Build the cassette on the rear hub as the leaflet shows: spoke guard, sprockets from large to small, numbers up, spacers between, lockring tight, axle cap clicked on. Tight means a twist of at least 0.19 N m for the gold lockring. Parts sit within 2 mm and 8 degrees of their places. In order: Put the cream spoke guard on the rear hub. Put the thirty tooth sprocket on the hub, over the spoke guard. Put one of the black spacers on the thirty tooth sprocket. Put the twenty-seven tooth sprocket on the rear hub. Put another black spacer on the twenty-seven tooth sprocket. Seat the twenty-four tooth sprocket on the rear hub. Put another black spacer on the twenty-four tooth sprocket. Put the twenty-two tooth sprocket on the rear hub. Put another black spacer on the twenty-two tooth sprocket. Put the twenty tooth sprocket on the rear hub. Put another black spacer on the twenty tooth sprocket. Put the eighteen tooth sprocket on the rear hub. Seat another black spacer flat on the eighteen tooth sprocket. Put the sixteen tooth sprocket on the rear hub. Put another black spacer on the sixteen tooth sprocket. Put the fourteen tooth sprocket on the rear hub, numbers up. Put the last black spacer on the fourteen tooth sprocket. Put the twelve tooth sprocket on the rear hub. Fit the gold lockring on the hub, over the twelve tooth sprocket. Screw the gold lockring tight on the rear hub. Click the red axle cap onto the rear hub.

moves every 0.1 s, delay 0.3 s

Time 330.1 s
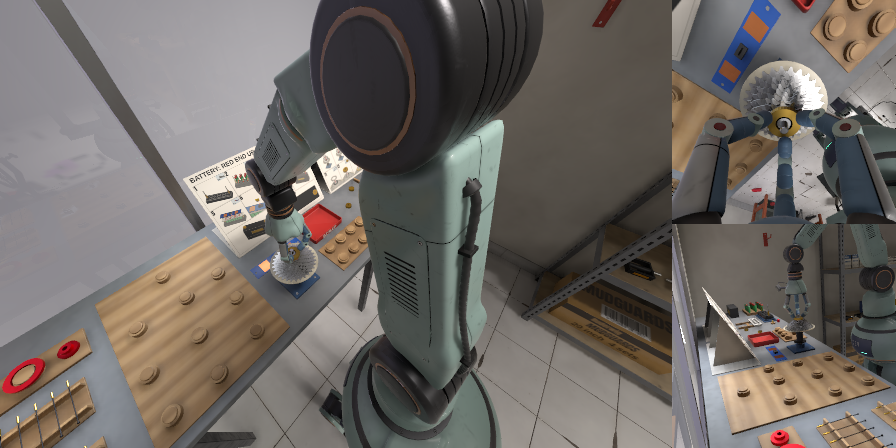C548 R469630342501600500583499445032t500476646i521512647m480513646e512511292

R500504499
R500502499
R500502499500483500500
R499502500500459500500m494502501
R500500500500445500500m508499497
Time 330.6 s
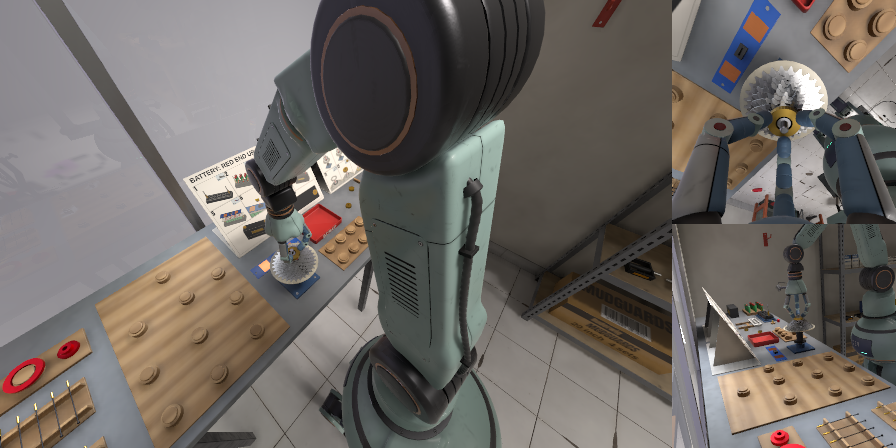C548 R469629342501600500583499445032t500476646i521512647m480511647e512511291

R500500500500442500500m511498496
R500500500500442500500
R500500500500442500500
R500500500499442500500
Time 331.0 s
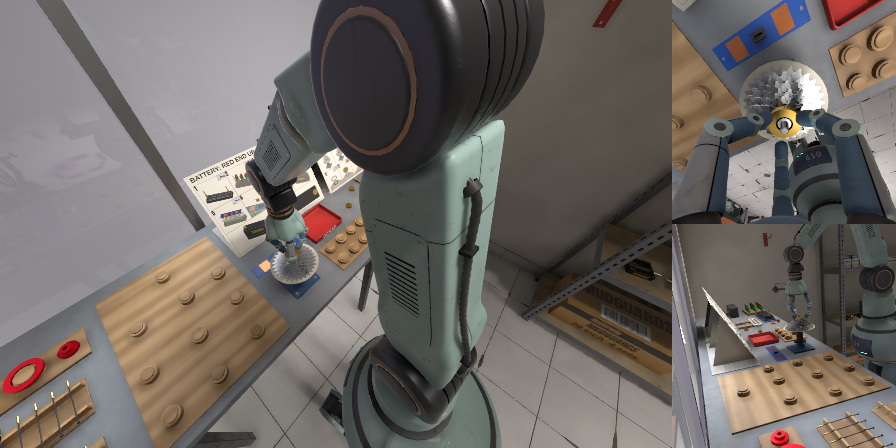C548 R469630342501600500600499493038t500476646i521512647m470514650e512511291

R500500500499442500500m501500500
R500501500500442500500
R500501500500441500500
R500500500499441500500
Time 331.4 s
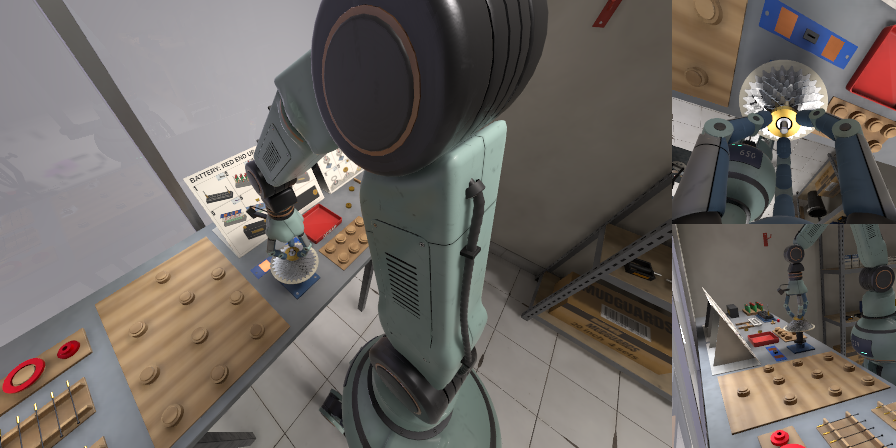C548 R469630342501600500569499572033t500476646i521512647m478512647e512511291

R500500501499441500500
R500500501500442500500
R500500500500441500500
R500500499500441499500
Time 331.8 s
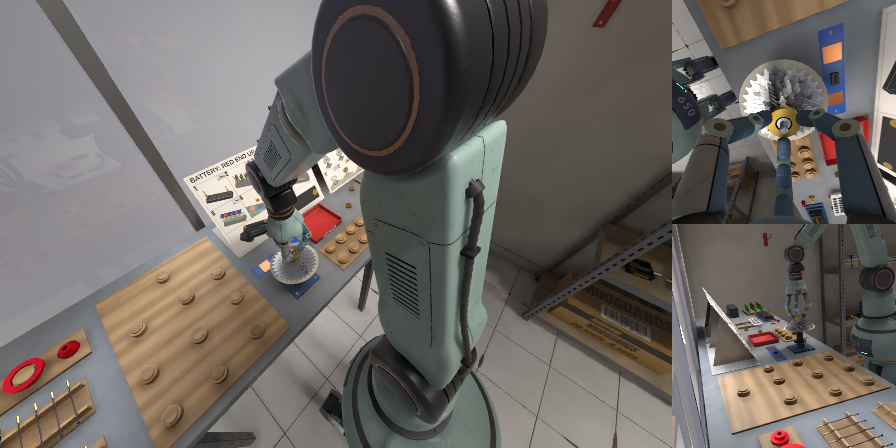C548 R469630342500600500488500599032t500476646i521512647m479512647e512511291

R500501500500442499500
R500500500499442500500
R500500500499441500500
R500500500500441500500
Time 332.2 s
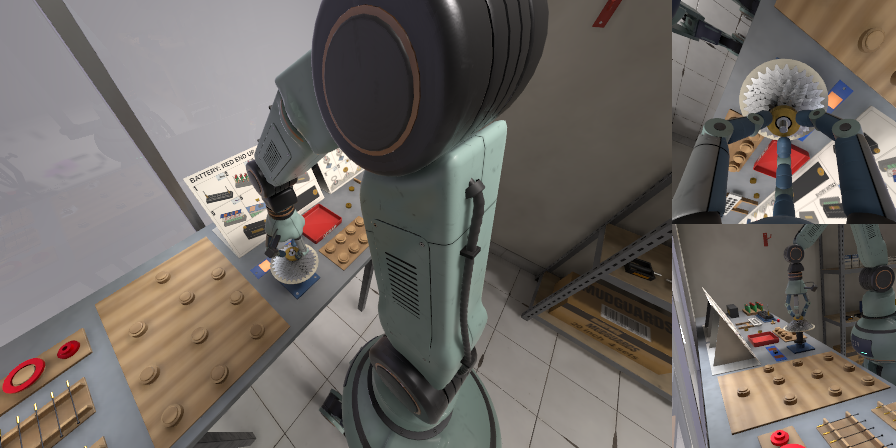C548 R469630342500600500416500554032t500476646i521512647m479512647e512511291

R500500500500441500500
R500500500500441500500
R500501500500442499500
R500500500500442499500
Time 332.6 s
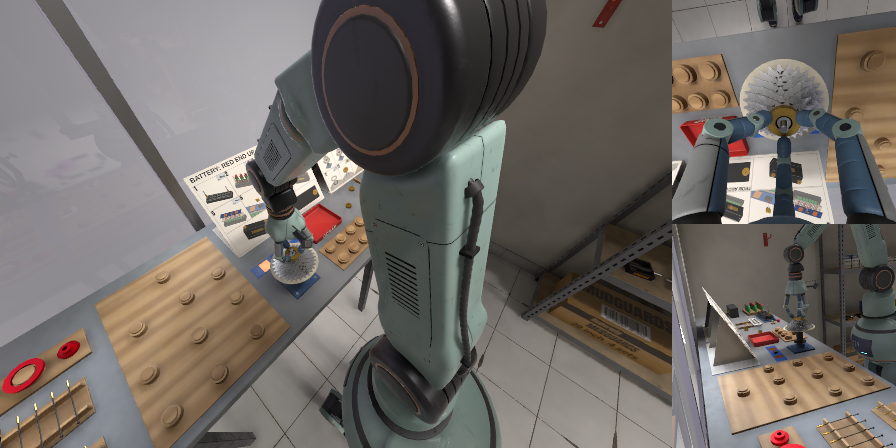C548 R469630342500600500405500470032t500476646i521512647m479512647e512511291

R500500500500441500500
R500500500499442500500
R500500500499443500500
R500503500500459500500
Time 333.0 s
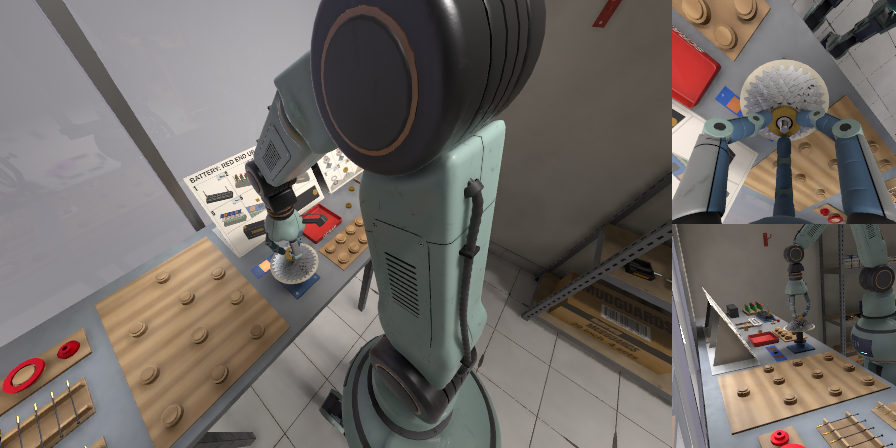C548 R469630342501600500463500407032t500476646i521512647m479512647e512511291

R500506500500483500500
R500506500
R500506500500500500500
Rm501501500
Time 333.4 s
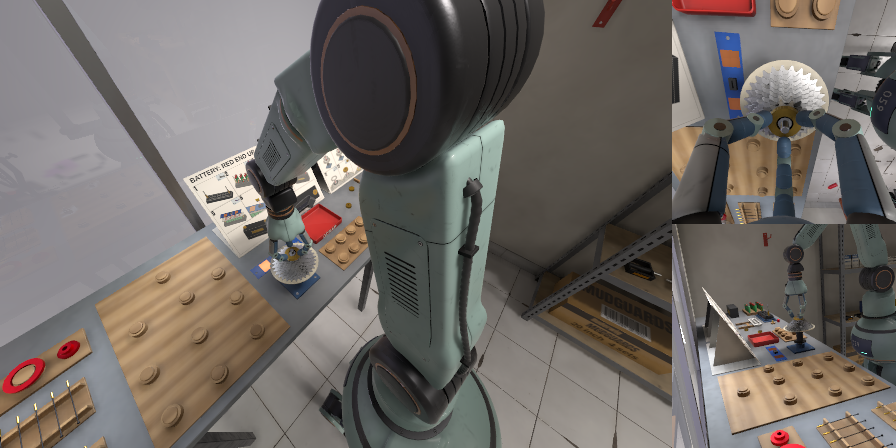C548 R469630342500600500539500408032t500476646i520513646m479512647e512511292

hold
Ri501499502
R500506500500517500500i502498502m501502500
R500506500501539501500t500501500i501499501m502501500
R500506500501552501500t500505499i496498499m506497498
R499505501500555500500t500506498i494499498m506495497
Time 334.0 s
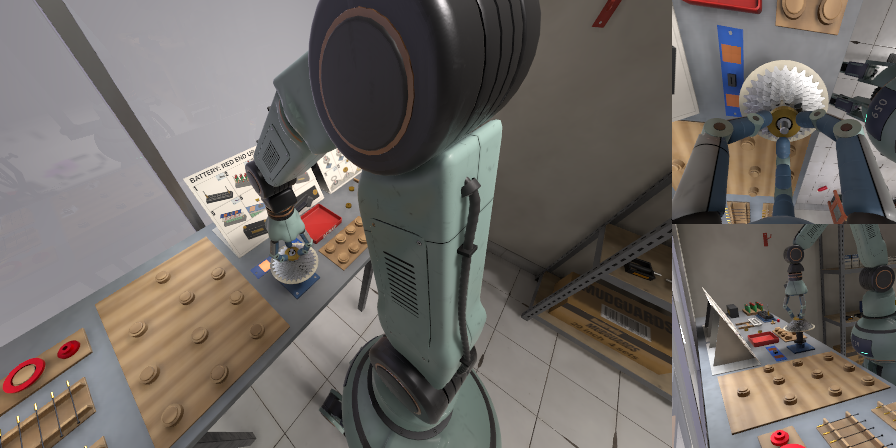C548 R469630342501600500542500409032t500476646i520513645m478511646e512511292

R499505501500555500500t500506498i493499498m507494497
R500505501501555501500
R500505500501556501500
R500505500500556500500
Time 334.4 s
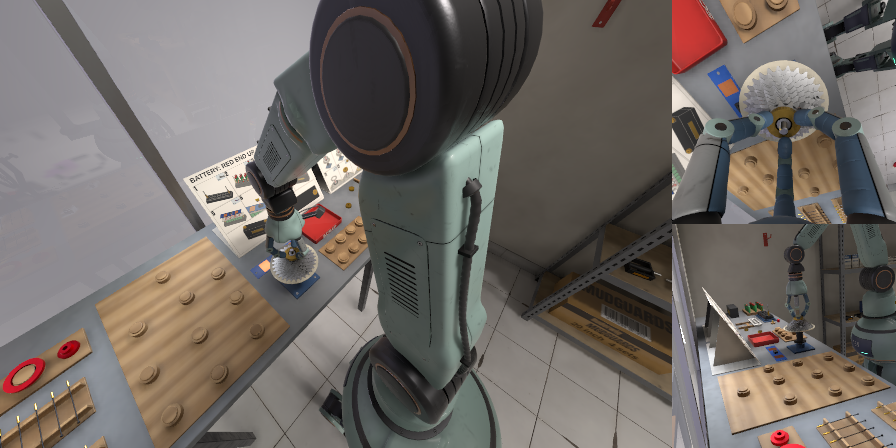C548 R469630342501600500476500403030t500478646i521509645m480513646e512511292

R500505501500556500500
R500505501500556500500t500502499i494499499
R500505500500556500500i494500499m505496499
R500505500500556500500
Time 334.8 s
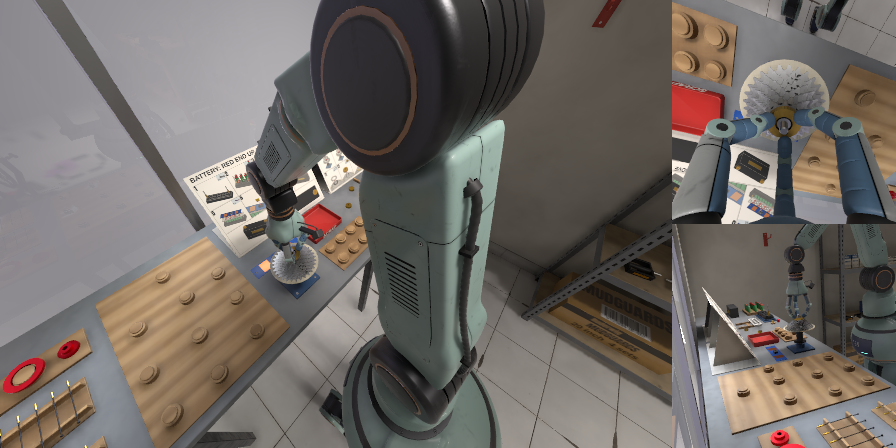C548 R469630342500600500413500451028t500480645i521509645m481512645e512511292

R500505500500556500500i493500499
R500506500500556500500
R500506500500556500500i494500499
R500506500500556500500
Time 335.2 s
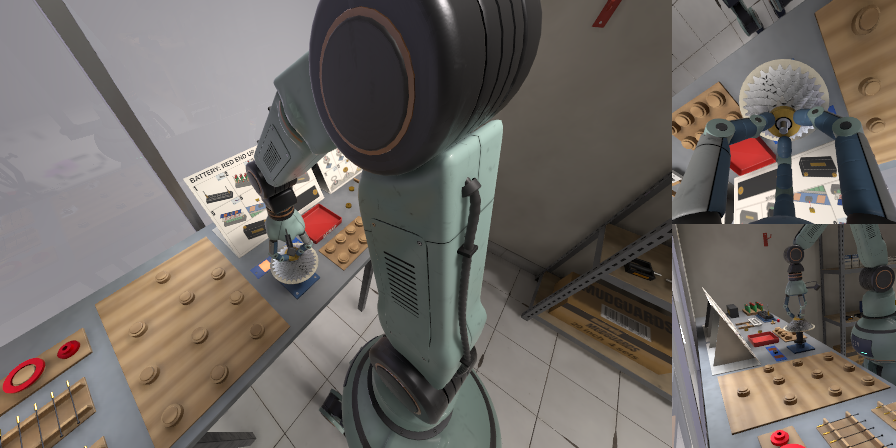C548 R469630342500600500404500530028t500480645i521509645m481512645e512511292

R500506500500556500500
R500506500500556500500
R500506500500556500500
R500506500500556500500
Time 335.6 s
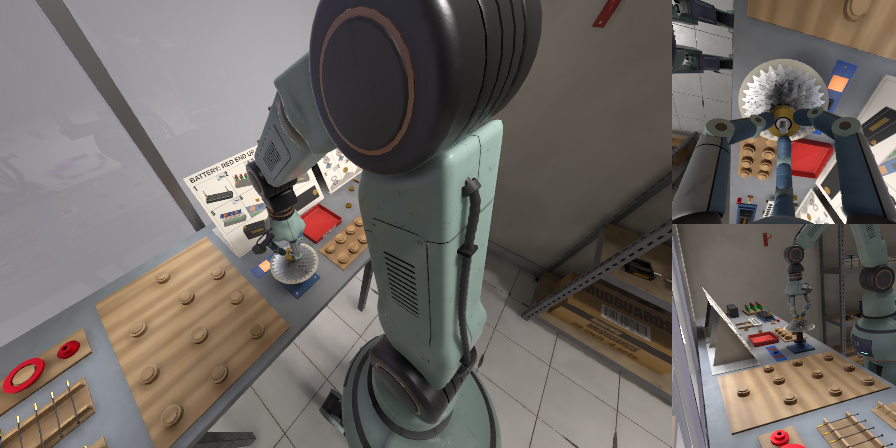C548 R469630342500600500466500594028t500479645i521508645m481511645e512511292

R499506500500556500500
R499506500500556500500
R499506500500555500500
R499506500500556500500
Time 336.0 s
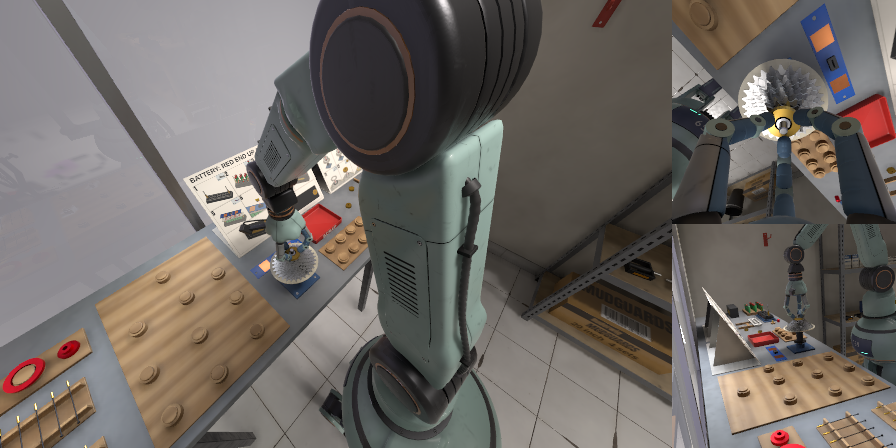C548 R469630342500600500536500593028t500479645i521508645m481511645e512511292

R499506500501556500500
R499506500501556500500
R499506501500556501500
R499506501500555501500t500501500i495500499m504497499
